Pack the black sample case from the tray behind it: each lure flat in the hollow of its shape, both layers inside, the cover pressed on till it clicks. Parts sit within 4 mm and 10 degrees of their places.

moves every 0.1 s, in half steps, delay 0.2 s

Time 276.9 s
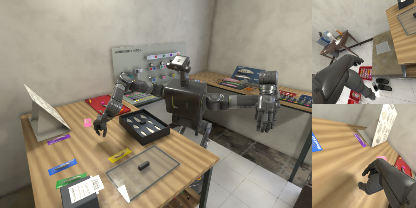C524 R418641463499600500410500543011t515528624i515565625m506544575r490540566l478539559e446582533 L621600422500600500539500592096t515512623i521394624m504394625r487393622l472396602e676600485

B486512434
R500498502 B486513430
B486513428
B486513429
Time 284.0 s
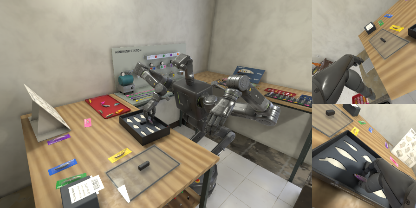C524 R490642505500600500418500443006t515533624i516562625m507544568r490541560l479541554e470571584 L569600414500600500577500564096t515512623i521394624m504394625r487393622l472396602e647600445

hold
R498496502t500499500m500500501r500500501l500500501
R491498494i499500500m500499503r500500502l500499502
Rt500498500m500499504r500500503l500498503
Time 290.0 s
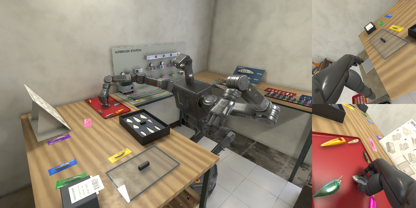C524 R392643582500600500476500403017t515524624i515569625m506543567r490540559l479539554e465602638 L568600415500600500577500564096t515512623i521394624m504394625r487393622l472396602e647600445

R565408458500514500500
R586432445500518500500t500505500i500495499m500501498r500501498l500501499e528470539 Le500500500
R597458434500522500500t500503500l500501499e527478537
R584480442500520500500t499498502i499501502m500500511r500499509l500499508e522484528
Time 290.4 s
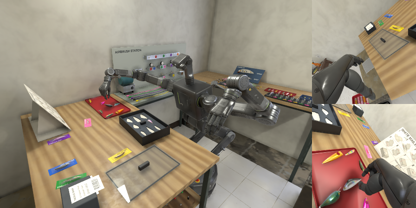C524 R401627576500600500469500405006t516531623i516561624m506543564r490541557l479540552e469595643 L568600415500600500577500564096t515512623i521394624m504394625r487393622l472396602e647600445

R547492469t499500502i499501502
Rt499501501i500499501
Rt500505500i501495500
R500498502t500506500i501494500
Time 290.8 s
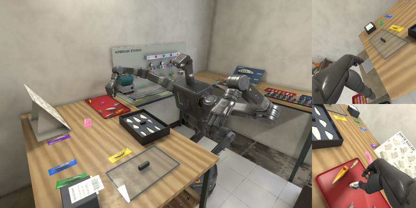C524 R414623567499600501459500409006t515531625i515561626m507543573r490540565l478539559e472593647 L569600414500600500577500564096t515512623i521394624m504394625r487393622l472396602e647600445

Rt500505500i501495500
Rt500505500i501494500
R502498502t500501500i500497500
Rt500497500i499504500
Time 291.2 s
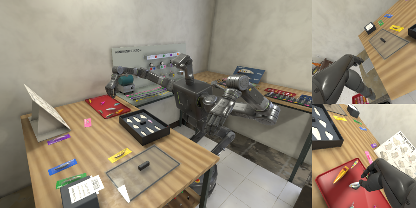C524 R414623567500600500459500409000t515538625i517554626m506543575r490540566l478539560e472593646 L568600414500600500577500564096t515512623i521394624m504394625r487393622l472396602e647600445

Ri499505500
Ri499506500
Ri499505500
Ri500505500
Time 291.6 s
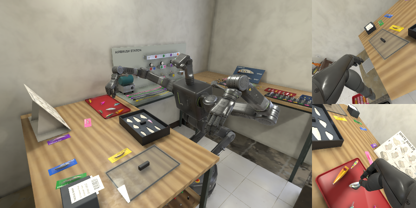C524 R414623567500600500459500409000t515536625i516553626m506543575r490540566l478539560e472593647 L568600414500600500577500564096t515512623i521394624m504394625r487393622l472396602e647600445

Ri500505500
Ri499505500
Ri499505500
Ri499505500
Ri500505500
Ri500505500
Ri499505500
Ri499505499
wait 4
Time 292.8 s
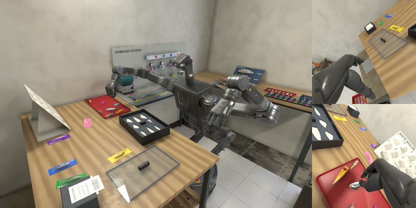C524 R414623567500600500459500409000t515535625i516557625m506544575r490540566l478539560e472593647 L568600414500600500577500564096t515512623i521394624m504394625r487393622l472396602e647600445

R491512507500486500500t500499500i500502501
R478528511500472500500t500493500i499507500
R469540515500454500500t500488500i499512500
R467542517500444500500t500486500i499514500
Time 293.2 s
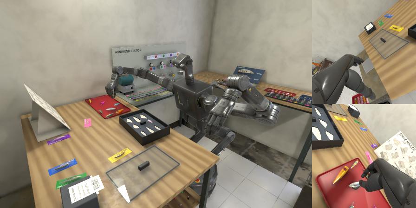C524 R413625568500600500465500406002t515535625i516559626m506544575r490540566l478539560e470595645 L569600414500600500577500564096t515512623i521394624m504394625r487393622l472396602e647600445

R467542519500438500500
R467542517500440500500
R470538513500450500500
R474532512500462500500
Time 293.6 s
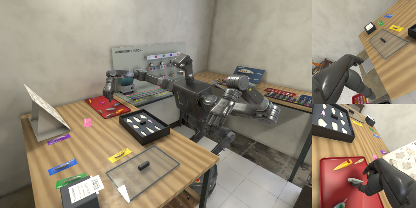C524 R406634571500600500501500400023t515521625i515574626m507544575r490540566l478539560e464599635 L568600415500600500577500564096t515512623i521394624m504394625r487393622l472396602e647600445

R485518508500478500500
R495506505
hold
hold
